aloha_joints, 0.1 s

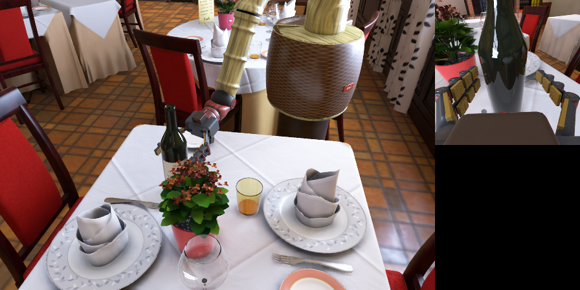R joints 83 45 58 55 -17 -55 6, 200 -806 130, 36 -90 -25, -93 -37 0, 112. Torso joints 336. Camera 894 -1134 712, -67 47 -58, 58 82 -1
[1.446, 0.787, 1.019, 0.959, -0.304, -0.960, 0.112, 0.85, 0.336]

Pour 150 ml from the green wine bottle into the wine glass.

[1.438, 0.833, 0.983, 0.915, -0.302, -0.926, 0.121, 0.75, 0.336]
